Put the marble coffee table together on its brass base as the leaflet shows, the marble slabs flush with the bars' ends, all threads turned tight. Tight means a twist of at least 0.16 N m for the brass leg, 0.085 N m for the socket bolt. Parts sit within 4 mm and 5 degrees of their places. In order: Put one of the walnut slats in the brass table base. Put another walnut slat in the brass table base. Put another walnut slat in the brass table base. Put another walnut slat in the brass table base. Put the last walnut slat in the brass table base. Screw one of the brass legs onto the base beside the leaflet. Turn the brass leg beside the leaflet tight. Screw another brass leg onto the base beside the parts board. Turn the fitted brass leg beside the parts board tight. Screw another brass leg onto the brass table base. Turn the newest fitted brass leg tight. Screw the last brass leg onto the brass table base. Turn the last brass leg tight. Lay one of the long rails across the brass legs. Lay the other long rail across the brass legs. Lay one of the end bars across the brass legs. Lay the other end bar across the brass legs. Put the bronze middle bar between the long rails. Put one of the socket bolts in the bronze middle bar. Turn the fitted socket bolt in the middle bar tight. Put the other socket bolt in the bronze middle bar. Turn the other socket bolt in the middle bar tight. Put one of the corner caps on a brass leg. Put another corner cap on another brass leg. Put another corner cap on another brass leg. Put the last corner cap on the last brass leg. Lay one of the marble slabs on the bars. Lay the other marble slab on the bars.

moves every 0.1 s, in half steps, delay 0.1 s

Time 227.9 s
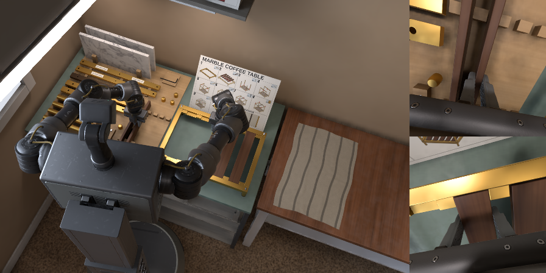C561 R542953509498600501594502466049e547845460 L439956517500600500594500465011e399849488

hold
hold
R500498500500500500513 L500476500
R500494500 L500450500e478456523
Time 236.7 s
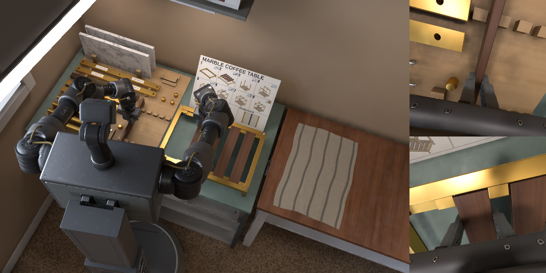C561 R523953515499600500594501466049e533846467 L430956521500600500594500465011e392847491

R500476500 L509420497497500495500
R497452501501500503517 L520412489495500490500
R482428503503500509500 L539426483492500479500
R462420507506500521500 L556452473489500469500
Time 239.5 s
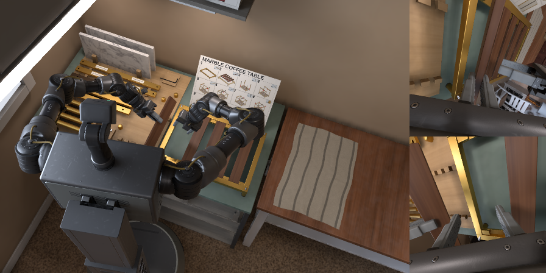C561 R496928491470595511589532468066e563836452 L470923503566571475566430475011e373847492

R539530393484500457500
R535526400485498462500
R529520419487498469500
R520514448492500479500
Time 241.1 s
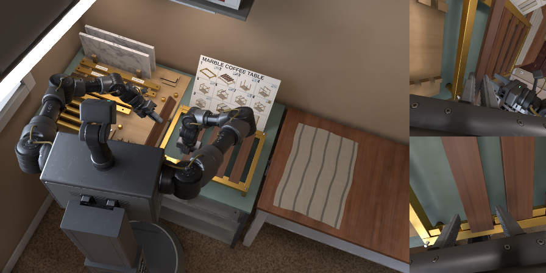C561 R504945469500600500594500466066e555844456 L470923503566571475566430475011e373847492

R500516500
hold
hold
R501500498500500500460
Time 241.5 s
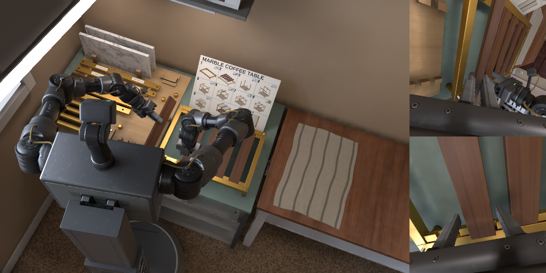C561 R504947469500600500594499466066e554845456 L469923503566571475566430475011e373847492

R500500500500500500460
R498500499500500500460
R498500499500500500460
R498500499500500500490
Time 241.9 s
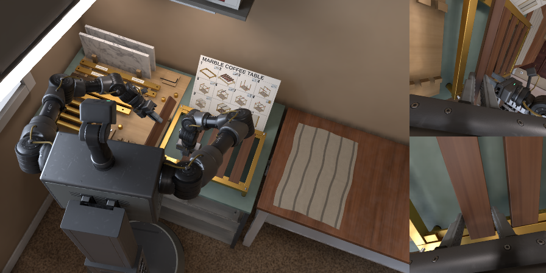C561 R504947469500600500594499466049e554845456 L469923503566571475566430475011e373847492

R500500500500500500490
R500500500500500500490
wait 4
R500484500
R500470500501500503500
R504472501506500508500
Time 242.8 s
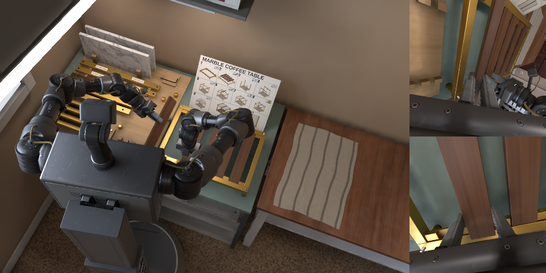C561 R504945469500600500594500466049e554845456 L469924503566571475566430475011e373847492

R506486500510500514500
R508500500510500514500
R506506502509500511500
R504506501506500508500
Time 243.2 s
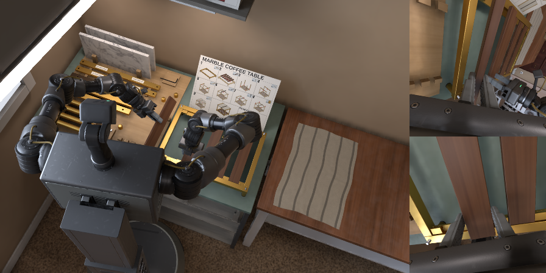C561 R506943469491599506594510466049e562843450 L470923503566571475566430475011e373847492

hold
hold
hold
hold
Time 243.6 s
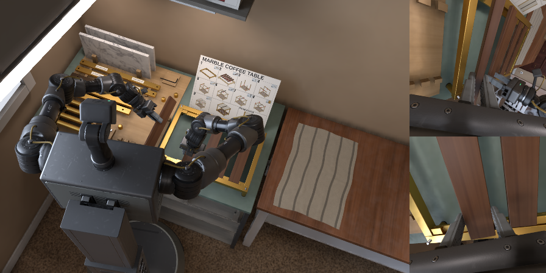C561 R506944469489599507593512466049e564844448 L469923503566571475566430475011e373847492

hold
R500506500503500499500
R500514500e497504501
R501518498503500499500
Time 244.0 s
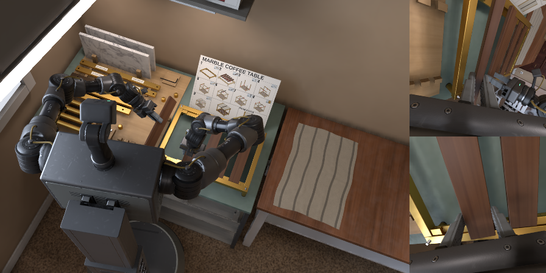C561 R506945469490599507593512466049e564844448 L470923503566571475566430475011e373847492

R500514500
R499508496503500499500
R497502495
R497500495500500500500
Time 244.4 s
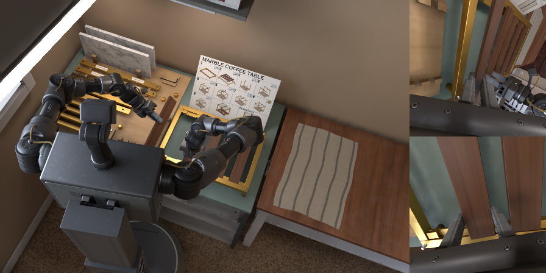C561 R506947469490599508593512466049e563846448 L470923503566571475566430475011e373847492

R499502497497500501500
R501502498497500503500
R501502498497500503500
R503502499
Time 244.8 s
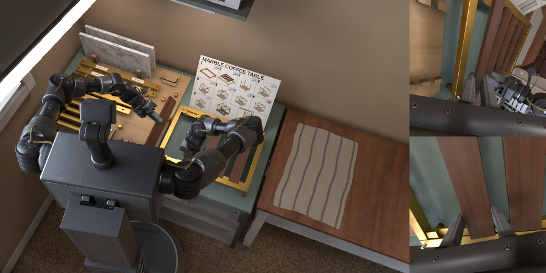C561 R506948469489599507593513466049e563846448 L469924503566571475566430475011e373847492

R504502499499500497500
R504502499498500493500
R502506501496500486500
R500508500495500484500
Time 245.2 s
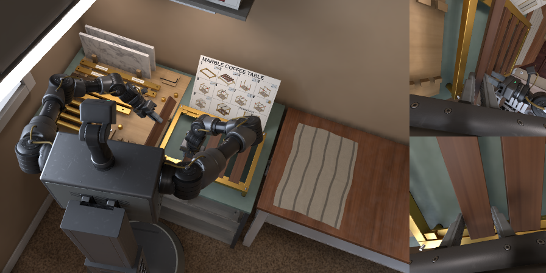C561 R506948469491600505594510466049e562846449 L469923503566571475566430475011e373847492

R500508500495500484500
R500504500
R500502500499500496500
R500500500
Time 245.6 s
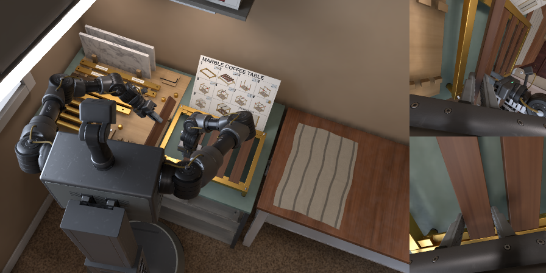C561 R506950469500600501594500466049e555847454 L469924503566571475566430475011e373847492

hold
hold
R500500500500500500513
hold
hold
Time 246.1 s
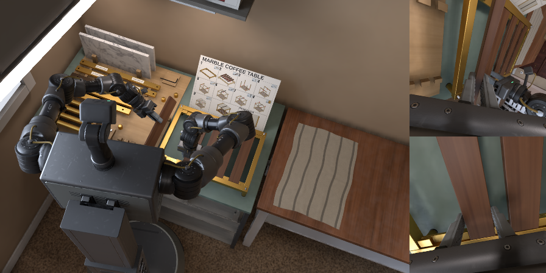C561 R506950469501600501594500466057e555847454 L469923503566571475566430475011e373847492

hold
R500486500
R500464500
R496440513503500505504 L500490500
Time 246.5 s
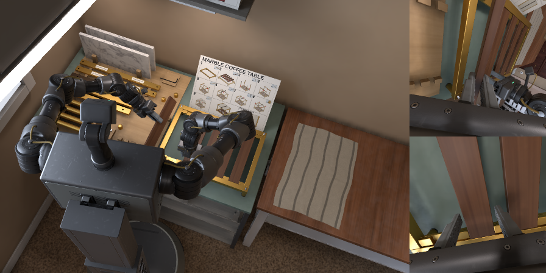C561 R506948469501600501594500466062e555846454 L470924503566571475566430475011e373847492

R487428534506500514500 L501474498
R480430563509500526500 L503452499
R471446585510500535500e533470483 L503436497
R469460599513502540500e527484481 L511458497
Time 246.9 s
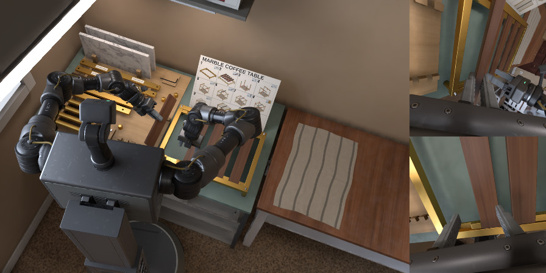C561 R503935477488599506593513466066e561838453 L470917503566571476566430475011e372845493

R467464605514502542500 L519514493
R468464603514500542500 L522554490
R467464605516500543500 L519558493
R468462603517500541500 L513536498501500498500
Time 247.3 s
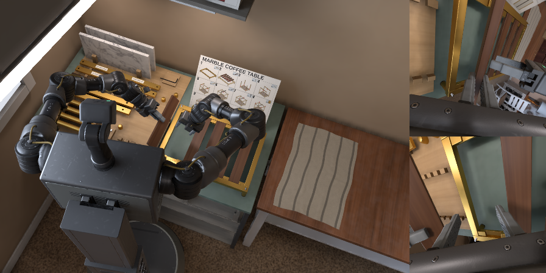C561 R496926501458589516584545469066e564838450 L474921501566571475566429475011e376847493

R467462601515502540500
R471464594513502538500 L499504497
R477472575511500531500
R485482550508500521500
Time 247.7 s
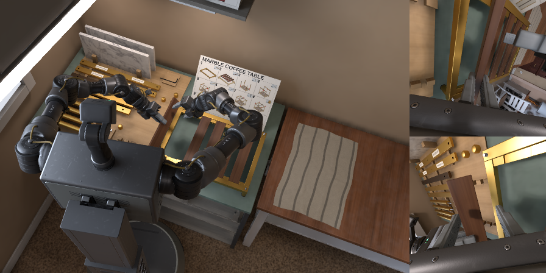C561 R491920518439576523571565473066e562841451 L474924501566571475566429475011e377848492

R493490523
hold
R498498499502500501500
hold
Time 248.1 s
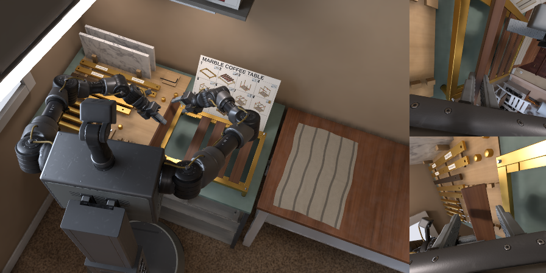C561 R490918523434571525566571475066e560842452 L474924501566571475566429475011e377848492

hold
hold
hold
R489512503
R477524506
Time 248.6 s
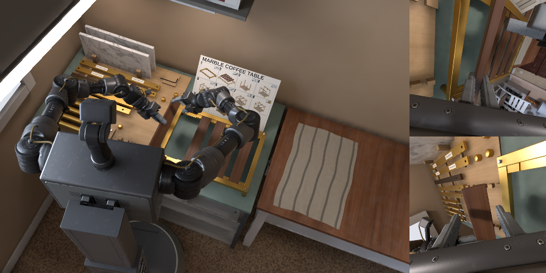C561 R489918523434571525566571475066e559843453 L474924501566571475566429475011e377848492

R468536509498500499500
R467538513
R469534511
R477524507
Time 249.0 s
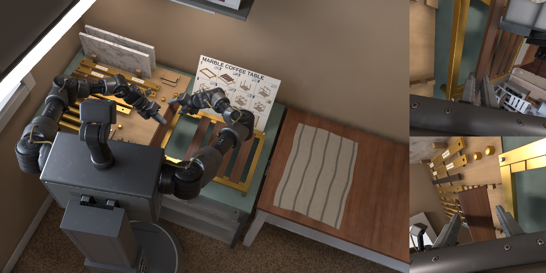C561 R484924525434571524566571474066e554847455 L474924501566571475566429475011e377848492

R489510503501502498500
R496504499
hold
R500500500500500500460
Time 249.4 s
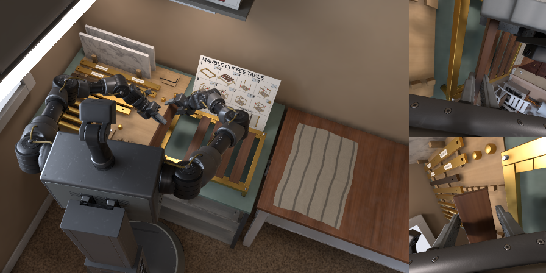C561 R481927526435571525566570474066e550849457 L474924501566571475566429475011e377848492

R500500500500500500460
R500500500500500500460
R501500498500500500460
R501500498500500500490
